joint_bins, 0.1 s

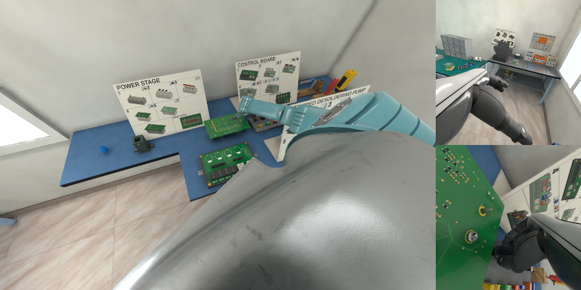R joints 19 51 -29 66 7 -67 55, 384 -634 827, -36 -34 -87, 68 -73 1, 21, tips 14 29 124, 21 63 124, 4 67 125. L joints 133 37 -134 141 66 -106 -148, 421 297 1185, 76 11 -64, 15 -99 0, 96, tips 15 12 123, 21 -106 124, 4 -106 125. Torso joints 404. Base. Head -44 56. Camera 90 -49 1448, 40 -38 -83, -69 -72 0

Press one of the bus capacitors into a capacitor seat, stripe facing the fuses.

128 127 128 126 127 129 128 18 128 128 128 128 128 128 128 128 128 128 128 128 128 128 128 128 255 128 128 128 128 128 128 128 128 128 128 128 128 128 128 128
